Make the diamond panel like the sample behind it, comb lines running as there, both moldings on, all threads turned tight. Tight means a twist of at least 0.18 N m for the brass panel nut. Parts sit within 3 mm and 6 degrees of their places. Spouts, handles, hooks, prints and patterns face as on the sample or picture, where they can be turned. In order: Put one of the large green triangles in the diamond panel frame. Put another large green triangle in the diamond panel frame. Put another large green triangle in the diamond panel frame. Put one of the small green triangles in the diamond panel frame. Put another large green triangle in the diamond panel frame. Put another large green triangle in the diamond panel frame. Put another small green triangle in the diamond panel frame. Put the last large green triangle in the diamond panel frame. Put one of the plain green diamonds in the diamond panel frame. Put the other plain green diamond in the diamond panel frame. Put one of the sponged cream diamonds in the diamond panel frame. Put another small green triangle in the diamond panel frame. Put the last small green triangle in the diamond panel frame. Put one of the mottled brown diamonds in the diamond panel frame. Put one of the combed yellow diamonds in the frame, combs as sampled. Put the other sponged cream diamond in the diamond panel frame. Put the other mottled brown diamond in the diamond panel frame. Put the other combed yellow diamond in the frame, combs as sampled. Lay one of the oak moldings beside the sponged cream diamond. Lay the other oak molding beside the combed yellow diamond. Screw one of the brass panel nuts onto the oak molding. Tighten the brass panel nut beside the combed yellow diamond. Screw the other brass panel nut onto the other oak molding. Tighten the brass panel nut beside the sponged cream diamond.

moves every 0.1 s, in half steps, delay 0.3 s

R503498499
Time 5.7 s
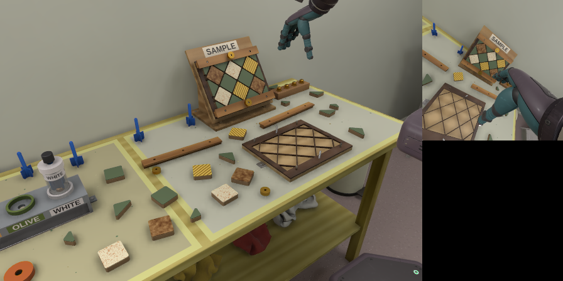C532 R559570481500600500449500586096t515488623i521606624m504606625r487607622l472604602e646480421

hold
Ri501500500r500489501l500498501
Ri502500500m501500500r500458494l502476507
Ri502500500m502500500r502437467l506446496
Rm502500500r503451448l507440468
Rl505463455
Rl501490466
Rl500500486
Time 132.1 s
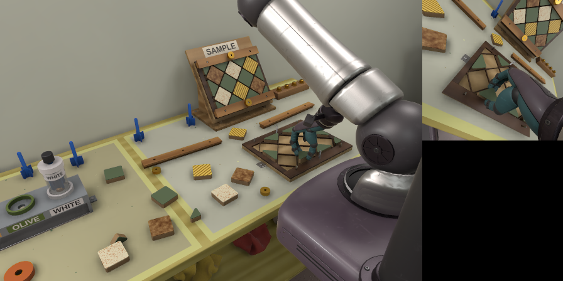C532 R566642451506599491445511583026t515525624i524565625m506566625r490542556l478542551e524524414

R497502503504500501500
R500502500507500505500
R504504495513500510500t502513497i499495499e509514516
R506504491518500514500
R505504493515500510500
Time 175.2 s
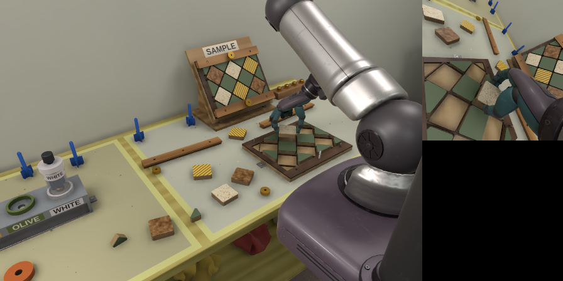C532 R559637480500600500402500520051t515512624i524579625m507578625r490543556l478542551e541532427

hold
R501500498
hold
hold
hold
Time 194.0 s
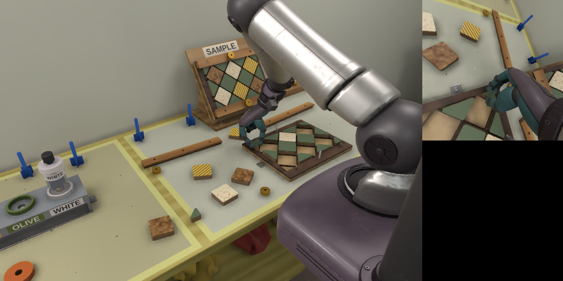C532 R530642470519598497404519521013t515530624i524557625m506559625r490543556l478542551e520527413

R507504499504500517500
Rt503514496i498495498
R501502498
hold
hold
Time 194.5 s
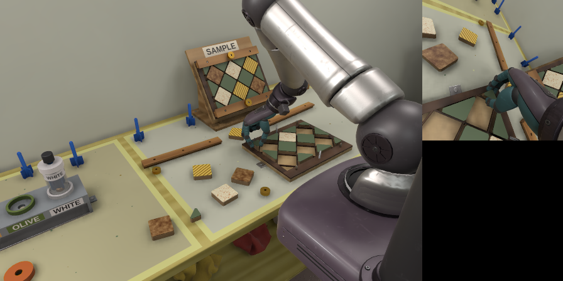C532 R531643470502600500402502521013t515530624i525557625m506559625r490543556l478542551e527526417

Rt501507498i499497499m500498499
R501500498t499500500i500499500m500499500
Rt500498500i500502500m500502500
R501498498t500496500i500504500m500505500
R501490498t501491500i501514500m500513500r500499502l500499501
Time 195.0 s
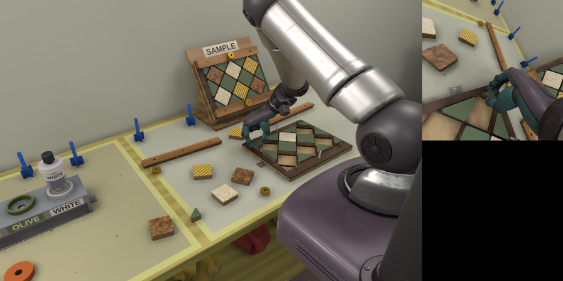C532 R531643470502600500402502521015t515529624i524558625m506559625r490543556l478542551e527526417

R500478496i501515500m500513500r501496504l501497503
R488466476500502500500t500497500i500509500m500507500r500499505l501498505
R474458451t500501500i499502500m500501500r500499503
R451462418499504502500i499499500r500501504
R435472392r500501503l500500502
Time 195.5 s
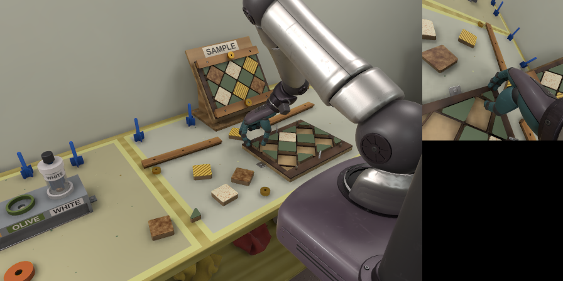C532 R531640469502600500402502521037t515520624i525572625m506572625r490541559l479539554e527524416

R425484375499504502500r500501503
R422492367r500500502l500500502e467450411
R422498366500504500500e467456411
R421500363500504500500r500499501l501500502e469460410
R422498366499504502500r500499501e475464410
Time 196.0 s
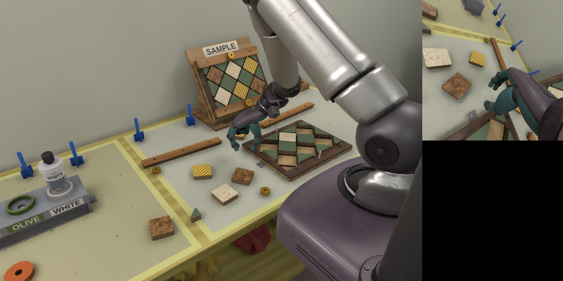C532 R517635448501600500403501524035t515522624i524572625m506571625r490542564l478539557e522511400

R421498363499504502500
R422500366499504502500r500499501
R422502366500504500500
R428506374500504500500e476488404
R435510383500504500500e471500406
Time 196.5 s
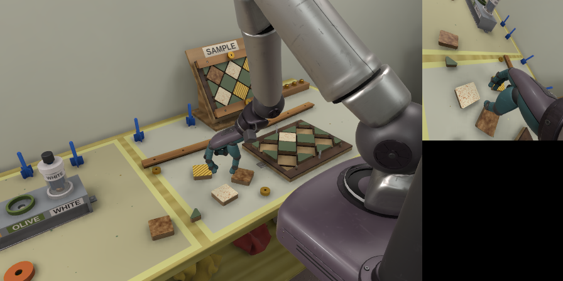C532 R499635420500600500404500527035t515522624i524571625m506571625r490540566l479539559e516504381

R447518406
R460526428499502502500
R478530457
R491528479
hold
